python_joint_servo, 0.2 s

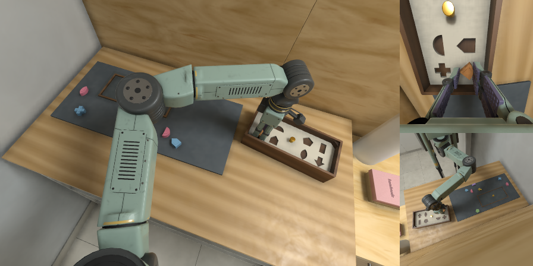R joints -25 102 88 91 79 92 34, 740 -193 61, 1 1 -100, -99 17 -1, 27. Torso joints 617. Base. Camera 321 -78 660, 48 12 -87, 33 -94 5
arm.servo_j([-0.444, 1.778, 1.540, 1.587, 1.372, 1.600, 0.593])
arm.gripper.move(0.027)
torso.move(0.617)
base.move(0.000, 0.000, 0.000)

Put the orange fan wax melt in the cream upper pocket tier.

arm.servo_j([-0.444, 1.777, 1.541, 1.588, 1.373, 1.598, 0.593])
arm.gripper.move(0.000)
